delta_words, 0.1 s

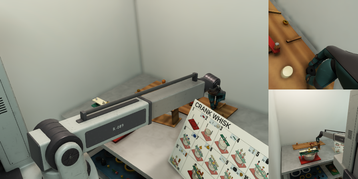R 348 816 1261, 0 100 0, 52 0 86, 24, tips 15 26 123, 24 64 123, 6 66 123, -9 32 78, -18 32 70. Base. Camera 1701, -5 47 88, 99 11 0

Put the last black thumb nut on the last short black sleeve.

R right 0 close 2t500500499i499500500m500496500r500500499l500500500 B500500500
